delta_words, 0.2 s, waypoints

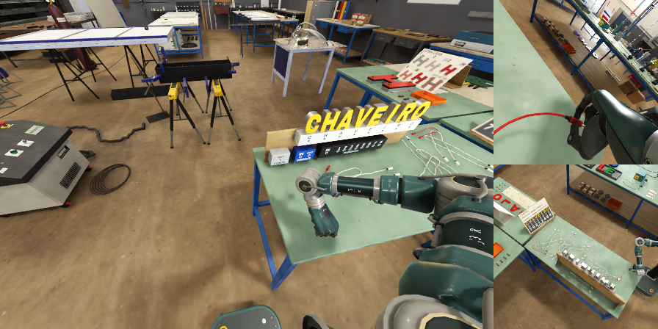R 275 618 256, 0 100 -1, 56 -1 -83, 1, tips 18 35 106, 20 56 107, 7 44 63, -10 43 56, -22 42 51. Base. Head -11 46. Camera 667, 0 72 70, 100 0 0

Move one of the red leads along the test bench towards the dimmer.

R right 1 down 14 cw 1 close 1t501507497i501493496m500500500r500500500l500500500 E500500
